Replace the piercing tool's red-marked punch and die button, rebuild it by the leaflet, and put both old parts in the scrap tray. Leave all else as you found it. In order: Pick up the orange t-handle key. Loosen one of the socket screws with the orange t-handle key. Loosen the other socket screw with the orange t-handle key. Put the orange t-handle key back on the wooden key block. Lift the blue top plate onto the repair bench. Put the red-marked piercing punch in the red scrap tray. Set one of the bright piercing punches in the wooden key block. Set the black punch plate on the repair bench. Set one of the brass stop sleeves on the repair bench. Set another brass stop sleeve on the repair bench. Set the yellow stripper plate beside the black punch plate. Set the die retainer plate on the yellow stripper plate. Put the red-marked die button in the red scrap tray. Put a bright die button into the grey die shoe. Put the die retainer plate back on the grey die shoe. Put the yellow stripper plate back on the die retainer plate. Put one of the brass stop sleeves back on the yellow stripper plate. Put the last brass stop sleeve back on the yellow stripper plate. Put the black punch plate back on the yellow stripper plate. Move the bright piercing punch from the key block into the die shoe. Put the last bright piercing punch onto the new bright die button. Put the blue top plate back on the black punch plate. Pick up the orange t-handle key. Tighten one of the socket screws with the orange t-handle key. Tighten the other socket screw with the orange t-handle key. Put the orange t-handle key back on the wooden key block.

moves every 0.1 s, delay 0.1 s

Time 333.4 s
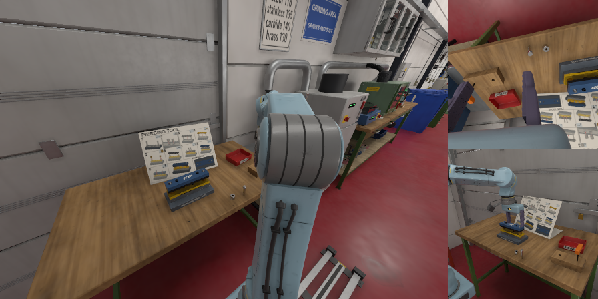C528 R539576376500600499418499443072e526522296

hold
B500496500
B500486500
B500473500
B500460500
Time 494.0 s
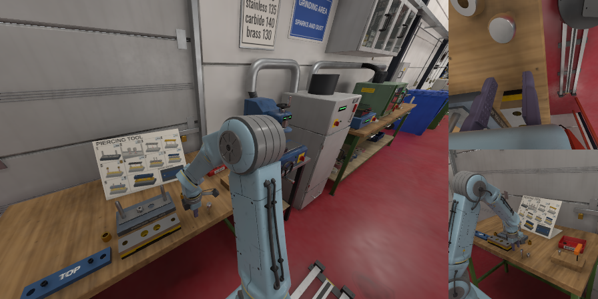C528 R471633353500600500557500418036e514526311

R503485504499495500500
R511478512500486500500
R519476521500475500500
R524481528500468500500
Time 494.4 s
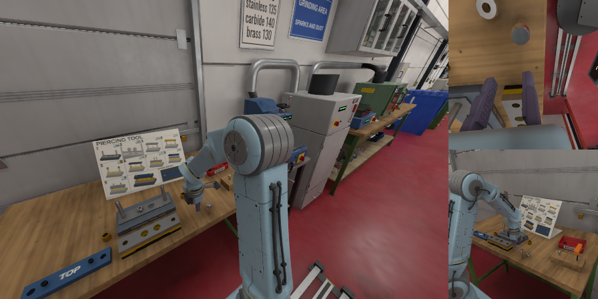C528 R474626357500600500569500428036e516525308

R525490530500465499500
R522505527500468499500
R519522521500474500500
R512528513500483500500
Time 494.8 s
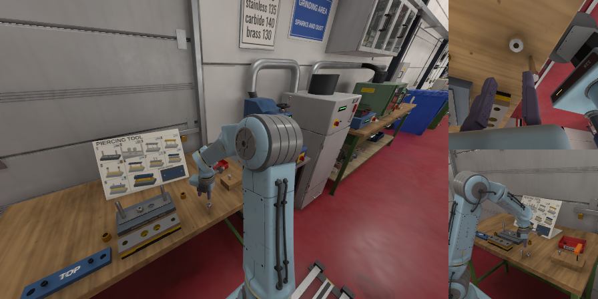C528 R484624369500600500595500468036e521526312

R505523506
R500514501501498500500
hold
hold
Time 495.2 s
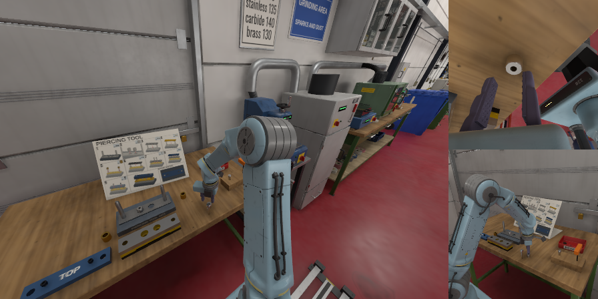C528 R486633371500600500598500479036e523530320

R500500500
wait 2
R500507501500500500497
R500514502
R500517502
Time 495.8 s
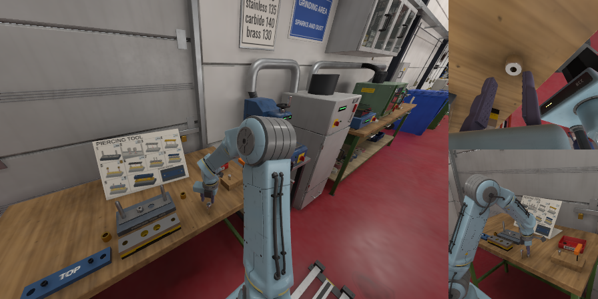C528 R486634372500600500598500479036e523530321

R499515501
R499509500
R500503500
hold
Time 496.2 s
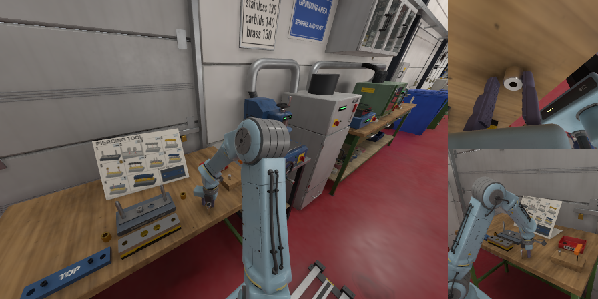C528 R486640372500600500598500479033e522532325

R500500500500500500467
hold
hold
hold
